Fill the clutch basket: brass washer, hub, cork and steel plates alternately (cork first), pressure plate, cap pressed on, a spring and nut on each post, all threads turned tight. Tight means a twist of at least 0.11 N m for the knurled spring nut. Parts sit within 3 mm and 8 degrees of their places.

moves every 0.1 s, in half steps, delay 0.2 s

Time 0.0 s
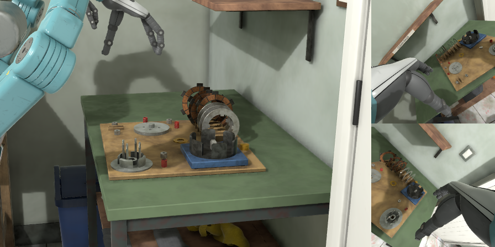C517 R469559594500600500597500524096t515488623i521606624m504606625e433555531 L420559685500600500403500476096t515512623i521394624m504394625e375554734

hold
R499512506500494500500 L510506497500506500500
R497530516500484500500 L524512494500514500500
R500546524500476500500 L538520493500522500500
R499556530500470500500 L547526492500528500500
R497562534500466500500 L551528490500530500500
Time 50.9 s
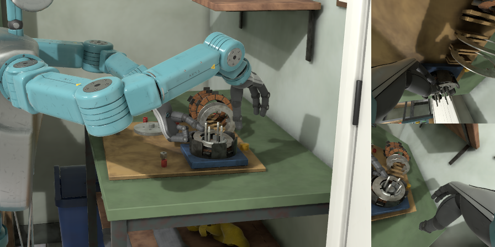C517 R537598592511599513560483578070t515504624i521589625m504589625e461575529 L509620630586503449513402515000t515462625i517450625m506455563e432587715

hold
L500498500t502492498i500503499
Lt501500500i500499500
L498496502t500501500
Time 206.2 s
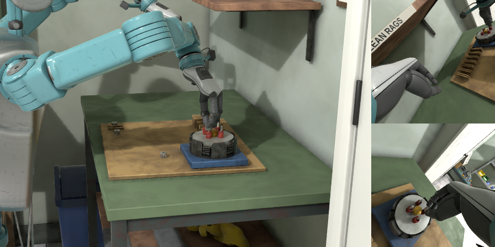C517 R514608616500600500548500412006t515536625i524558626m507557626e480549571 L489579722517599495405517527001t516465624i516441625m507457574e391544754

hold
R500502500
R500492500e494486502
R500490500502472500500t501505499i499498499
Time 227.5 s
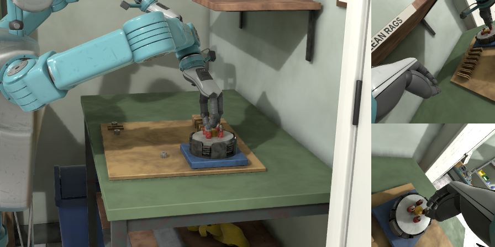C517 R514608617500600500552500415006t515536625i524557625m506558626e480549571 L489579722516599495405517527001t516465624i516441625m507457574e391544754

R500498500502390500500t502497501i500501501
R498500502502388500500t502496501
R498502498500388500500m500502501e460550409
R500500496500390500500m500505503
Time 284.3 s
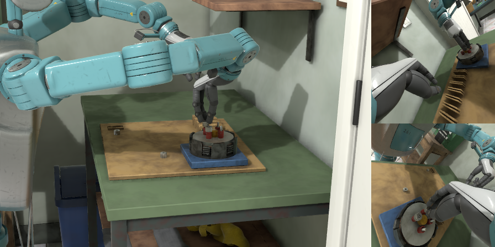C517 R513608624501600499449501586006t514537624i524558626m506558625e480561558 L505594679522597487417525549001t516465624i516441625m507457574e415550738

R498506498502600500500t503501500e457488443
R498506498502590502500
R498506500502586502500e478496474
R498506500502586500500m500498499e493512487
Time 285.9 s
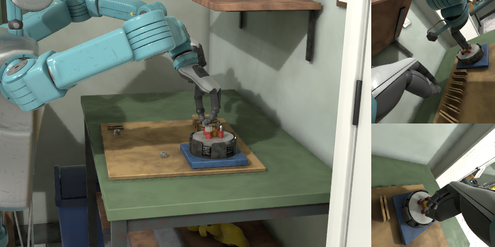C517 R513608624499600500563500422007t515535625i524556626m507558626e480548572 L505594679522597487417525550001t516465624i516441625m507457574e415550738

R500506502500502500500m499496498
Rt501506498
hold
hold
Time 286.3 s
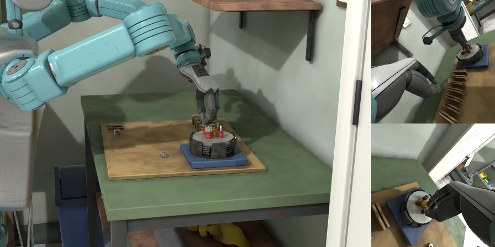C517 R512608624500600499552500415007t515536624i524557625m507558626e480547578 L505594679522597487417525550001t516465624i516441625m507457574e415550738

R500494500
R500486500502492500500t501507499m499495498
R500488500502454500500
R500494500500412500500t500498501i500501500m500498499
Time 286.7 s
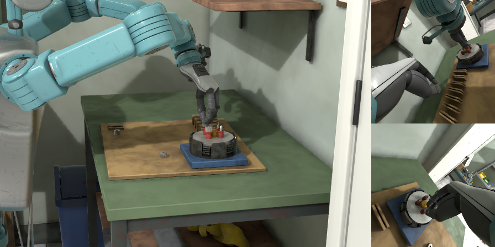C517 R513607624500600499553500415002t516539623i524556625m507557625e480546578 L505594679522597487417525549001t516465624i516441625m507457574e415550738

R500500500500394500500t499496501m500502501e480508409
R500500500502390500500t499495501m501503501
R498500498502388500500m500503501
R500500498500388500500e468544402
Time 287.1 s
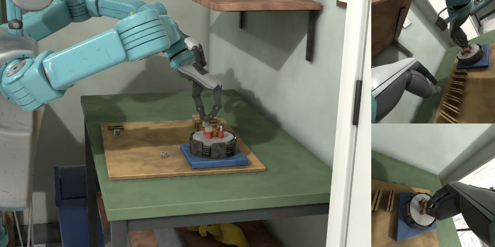C517 R513606624500600499593500463001t516539624i523556625m506554624e477547565 L505594679522597487417525550001t516465624i516441625m507457574e415550738

R500500498500392500500
R500500498502394502500
R502502498502398502500
R504500498502404500500
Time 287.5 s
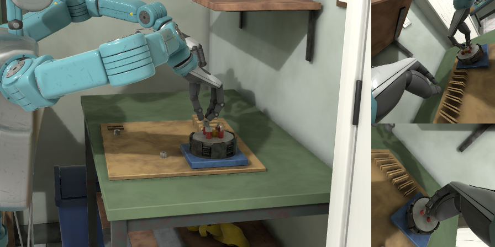C517 R512606624500600499590500543005t515537624i523556625m506557625e471556545 L505594679522597487417525549001t516465624i516441625m507457574e415550738

R502500500500408500500
R502500500500408500500
R502500500500404500500e528524528 Le500500502
R502500500500398500500
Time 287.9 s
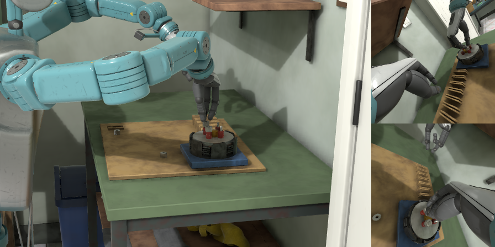C517 R512606624500600499541501591005t515537624i523556625m506557625e469563539 L505594679522597487417525549001t516465624i516441625m507457574e415550738

R502502500500392500500
R500500502502388500500
R500500502502388500500e549498600
R502502502500388500500
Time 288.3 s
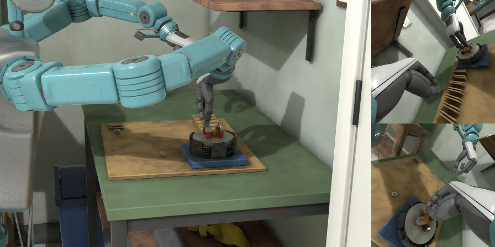C517 R513606623500600500466500594005t515537624i523556625m506557625e476567548 L505594679522597487417525549001t516465624i516441625m507457574e415550738

R500500502500392498500e531490608
R500502502498410498500
R502500502498426498500e508488572
R500502500498434498500e501468562
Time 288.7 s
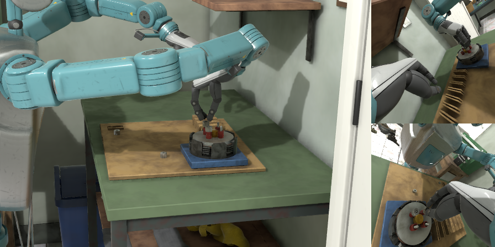C517 R513606624499600502409499541005t515537624i523556625m506557625e485567569 L505594679522597487417525549001t516465624i516441625m507457574e415549738

R500506500498454498500e496460545
R500514500498480498500
R502516498500524498500
R502510496500572500500
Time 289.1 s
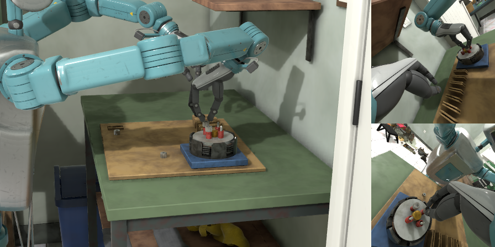C517 R513607624500600500400500502005t515537624i523556625m506557625e486562582 L505594680522597487417525549001t516465624i516441625m507457574e415549738

R502508496498604500500
R500508498500612500500e475502388
R500506498500614500500i501501501e465492389
R500506498500614502500
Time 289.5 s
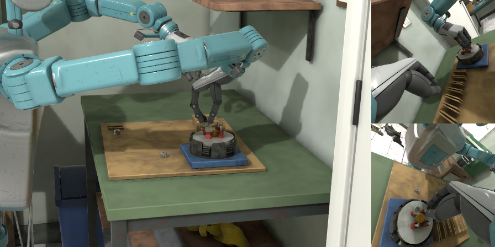C517 R513608624501600500415501553006t514536624i523556625m506558625e484562571 L505594679522597487417525549001t516465624i516441625m507457574e415549738

R500506498502614502500t502501500m501499500
R500506498502610500500e449496416
R498506498502604500500
R498506500502594500500t502502500i499499500m500498500
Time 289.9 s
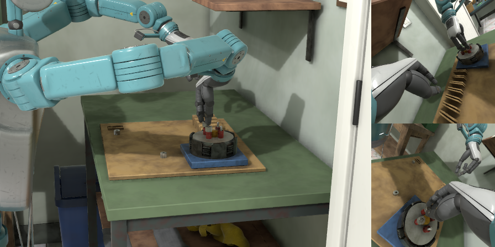C517 R513608624500600499482501598007t514536625i525558626m507558626e476561549 L505594679522597487417525549001t516465624i516441625m507457574e415550738

R498506500502586502500
R498506500502584502500e489506483
R498508500500586500500i499499499m499497499e501520492
R498508500500590500500e513512511
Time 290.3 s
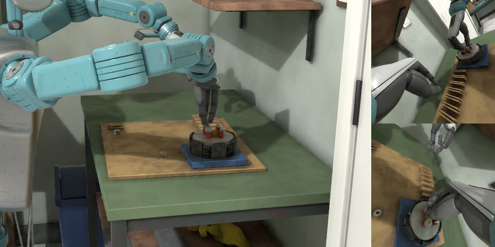C517 R513608624500600499547500588007t515536625i524558626m507558626e468558540 L505594679522597487417525549001t516465624i516441625m507457574e415550738

R498506500500598500500t502503499
R498506502500606500500i500498499
R500506502500610500500m500497498
R500506502500612500500e536458593
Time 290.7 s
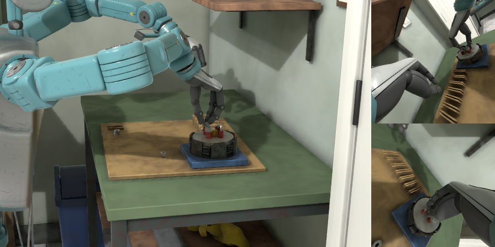C517 R512608624500600499592501538007t515536625i524558626m506557626e470559542 L505594679522597487417525549001t516465624i516441625m507457574e415550738

R500506502500614498500i499497500e531456606
R500504502500614498500e523460608
R500504502500612498500t502504499
R500506502500602498500
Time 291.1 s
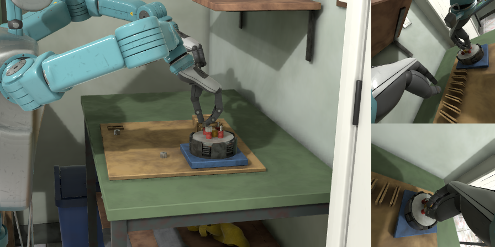C517 R513608624499600500591500458007t515536625i524557626m506557625e477550560 L505594679522597487417525550001t516465624i516441625m507457574e415549738

R498506502500562500500i499498499
R498506502500522500500
Rt502505499
Rt501505499m501498500
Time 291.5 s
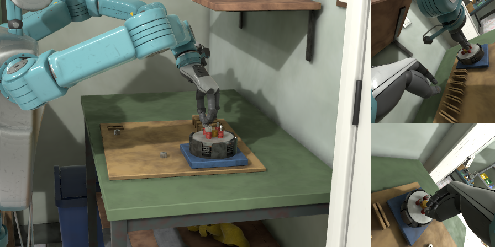C517 R513608624500600500553500415006t515536625i524557626m506557625e480548577 L505594679522597487417525549001t516465624i516441625m507457574e415549738

Ri500497499
R500502500
R502494500e496492500
R502488502502490500500e494488495
R500490502502450500500t500503499i499497499m499497499e491494461
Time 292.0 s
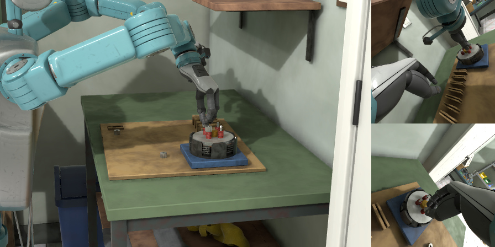C517 R512608624500600499553500415006t516537625i524557626m507557626e480548577 L505594679522597487417525550001t516465624i516441625m507457574e415549738

R500494500502410500500t499499500i500501500e486502425
R498500498500392500500t499497501m499500500
R500500498500390500500t499497501m500502500e475524398
R500500498502390500500
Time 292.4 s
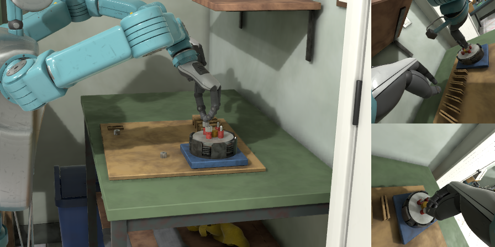C517 R513606624499600500579500438000t516540624i523554625m506555625e478547569 L505594680522597487417525549001t516465624i516441625m507457574e415550738

R500500498502390500500i500501501
R500500498500390500500e467548416
R500500498500394500500
R502500500502400500500
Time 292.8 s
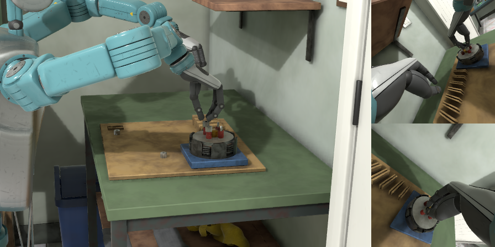C517 R512606624500600500600500506004t516538625i524556625m506556625e473555548 L505594679522597487417525549001t516465624i516441625m507457574e415550738

R502500498502404500500
R502500498500406500500
R504500500500408500500
R502502500500404500500e529524532 Le500500502
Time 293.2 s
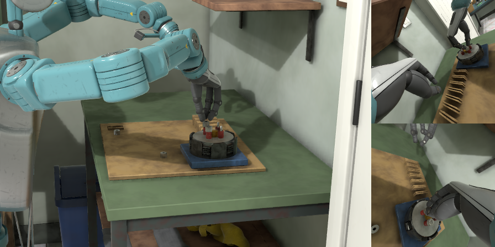C517 R512606624500600500561500579005t515537625i524557626m506557625e468563538 L505594679522597487417525549001t516465624i516441625m507457574e415550738

R502502500500396500500
R500502500500390500500
R500500502500388500500
R500500502500388500500e547496600
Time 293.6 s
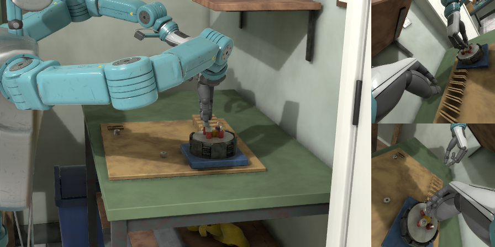C517 R513606623500600500504500600005t515537625i524557626m506557625e474567544 L505594679522597487417525550001t516465624i516441625m507457574e415550738

R500500502500388500500
R500500502500394498500e529490604
R502500502498412498500
R502500500498428498500e510486571
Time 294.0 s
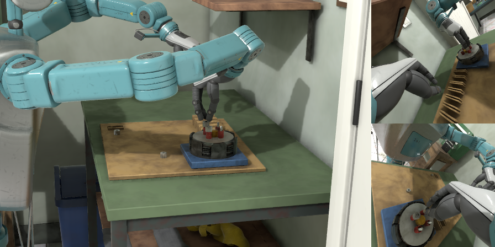C517 R513606624499600501422499563005t515537625i524557626m506557625e484567564 L505594679522597487417525549001t516465624i516441625m507457574e415550738

R500502500498436498500e499466558
R500506500498456498500e496460543
R500514500
R502516498500528498500
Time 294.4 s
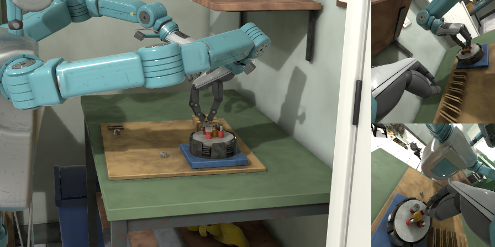C517 R513607624499600501400499510005t515537625i524557626m506557625e486564580 L505594679522597487417525549001t516465624i516441625m507457574e415550738

R502512496500576498500m500501501
R504512496498606500500
R504512496498614500500e475502390
R502512496498614500500t500499500m500502503e465500389
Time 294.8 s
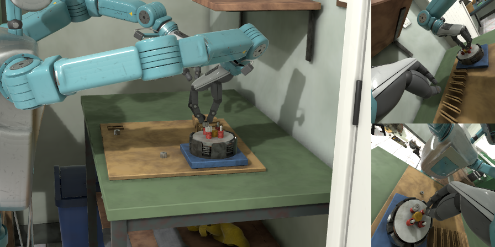C517 R513608624501600501404500526004t515537625i524557626m506556624e485562576 L505594680522597487417526549001t516465624i516441625m507457574e415550738

R501512494500614502500e457500391
R501512494500614502500e450500404
R499512494500610502500e451496420
R500512496500602502500m500503503e455490438
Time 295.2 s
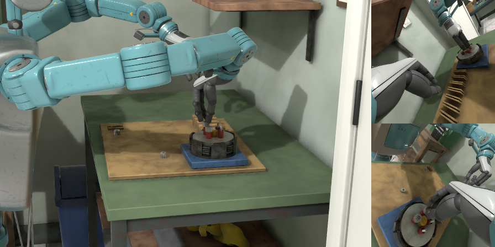C517 R513608624501600500454500589005t515537625i524557626m506556624e478561554 L505594680522597487417526549001t516465624i516441625m507457574e415550738

R500514496500592502500
R498514496500586502500
R498514496500584502500t500501500e489508483
R496514498500584502500m501504503e501518494
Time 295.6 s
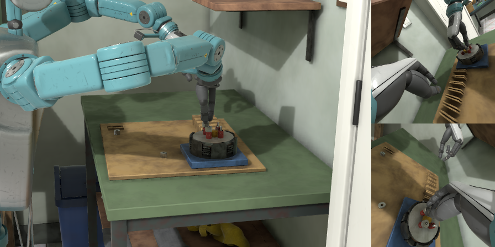C517 R513607624501600500527500596005t515536625i524557626m506556625e469558541 L505594679522597487417525549001t516465624i516441625m507457574e415550738

R498514498500588502500e515516513
R498514498498596502500e525498532
R498514500500604502500e531474556
R498514502500610500500e534458575
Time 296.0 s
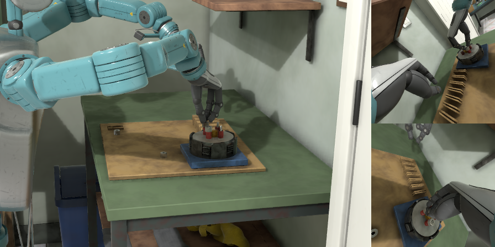C517 R513607624501600500578500562005t515537625i524557626m506556625e469560540 L505594679522597487417525549001t516465624i516441625m507457574e415550738

R498514500500612500500e536460593
R498514500500614502500m500505503e535468603
R498512502500614502500e527470606
R498512502500614500500m500506503e521478607
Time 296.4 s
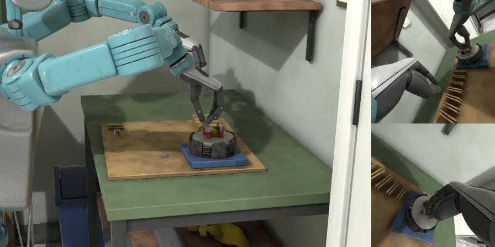C517 R513607624501600500599499488004t515537625i524557626m507555625e475552555 L505594679522597487417525549001t516465624i516441625m507457574e415550738

R498512502500602500500e515492589
R498512502500562500500e510504549
Rm500505503
hold
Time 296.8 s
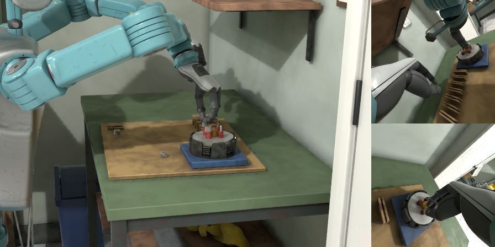C517 R513607624500600500560500420005t515537625i524557626m506557625e480547576 L505594679522597487417526549001t516465624i516441625m507457574e415550738

hold
Rm500506503
R500510502
R500502502m501506503
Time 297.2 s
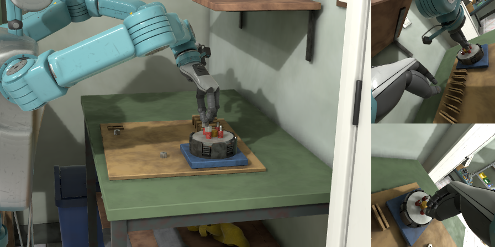C517 R513608624500600499552499415005t515537625i524557626m506556625e480547578 L505594679522597487417525550001t516465624i516441625m507457574e415550738

R500494500502490500500
R500494500502450500500
R500496500502410500500m500499500e485502421
R498498498502392500500m499496498
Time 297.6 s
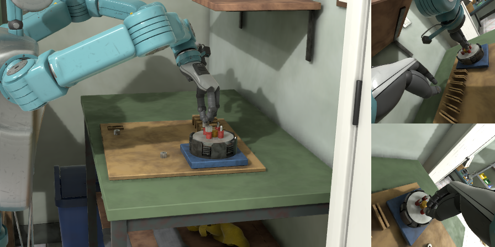C517 R513607624499600499555499416007t515537625i524557626m507560627e480547577 L505594680522597487417525549001t516465624i516441625m507457574e415550738

R498500498502388500500m499495498e473522396
R500502500500388500500 L500502500
R500500500500390500500
R500500498500392502500
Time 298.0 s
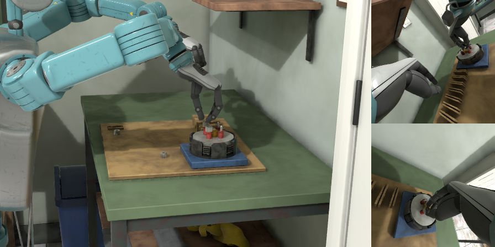C517 R512607624500600500594500465006t515537625i524557626m506559626e476549558 L505594679522597487417525550001t516465624i516441625m507457574e415550738

R500502498502394502500e471544436
R502500498502398500500
R504498498502404500500
R504500500502406500500
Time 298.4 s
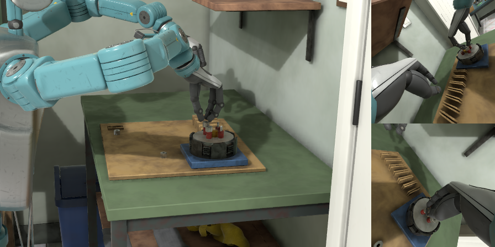C517 R512607624500600499589501545005t515537625i524557626m506557626e469559541 L505594679522597487417525549001t516465624i516441625m507457574e415550738

R504500500500406500500
R502500500500404500500e531526532 Le500500502
R500502500500396500500
R500502500500390500500
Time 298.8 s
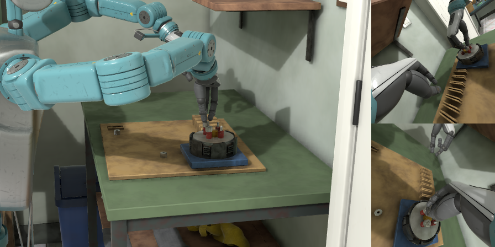C517 R513606623500600500530500595005t515537625i524557626m506557626e470564540 L505594679522597487417525549001t516465624i516441625m507457574e415550738

R500498502500388500500
R500500502500388500500
R502502502500388500500e539494609
R500504502500400500500
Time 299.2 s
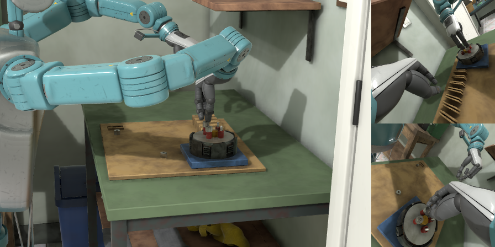C517 R513606623500600500453500588005t515537625i524557626m506557626e479568553 L505594679522597487417525549001t516465624i516441625m507457574e415550738

R500512502498442498500
R500518500498494498500
R502514498498554498500
R500508496498594498500e474500408
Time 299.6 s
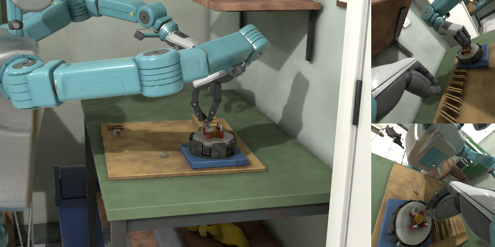C517 R513608624499600501409499541005t515537625i524557626m506557626e485568572 L505594680522597487417525549001t516465624i516441625m507457574e415550738

R500508496498610500500t501499500i500500499e459498391
R500508498500614500500m500500499e455500399
R500508498500616500500t502499500e450500408
R498508498500612500500i500499500e451496424
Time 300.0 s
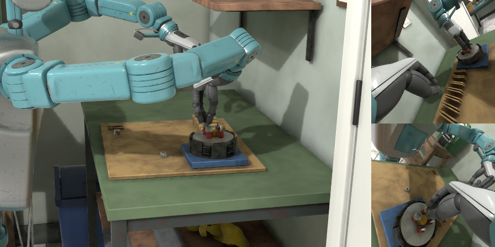C517 R513608624501600500444501583005t514537624i524557626m506557626e480568556 L505594679522597487417526549001t516465624i516441625m507457574e415549738

R498506498502604500500t503499500
R498506498502598500500t502501500i499500500
R498508500502596500500t501505499i499498499m500497499
R498506500502594500500t501506498
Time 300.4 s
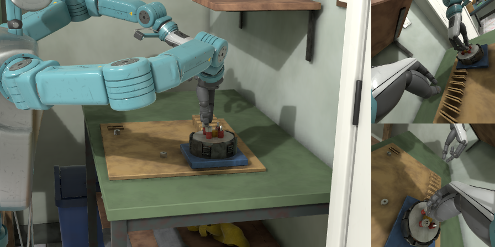C517 R513608624501600499522501598006t514537624i524557625m506558625e471567541 L505594679522597487417526549001t516465624i516441625m507457574e415549738

R498506500502596500500e505478518
R498508502500602500500t501505499
R498506502500608500500t501504499
R500506500500612500500e537458581
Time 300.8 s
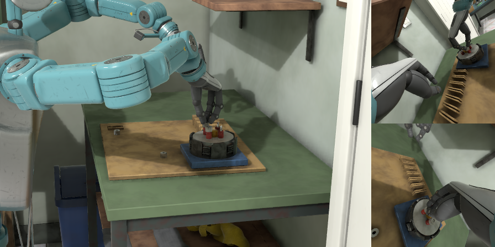C517 R513608624500600500580500561003t514539623i524557625m506558625e470564540 L505594679522597487417525549001t516465624i516441625m507457574e415550738

R500508502500614500500e536452597
R500506502500614498500e531456604
R500506500498612498500
R500506500498612500500e515466605
